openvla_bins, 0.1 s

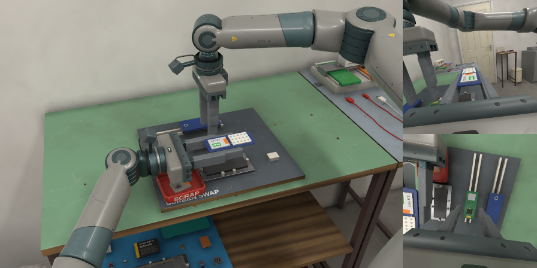R 20 -20 1020, 2 81 59, -29 -56 77, 54. L 74 27 900, 96 -19 23, 29 57 -77, 47. Base. Camera 671, -1 -80 -60

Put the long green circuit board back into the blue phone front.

128 129 129 127 128 128 108 128 128 128 128 128 128 75 128 128 128
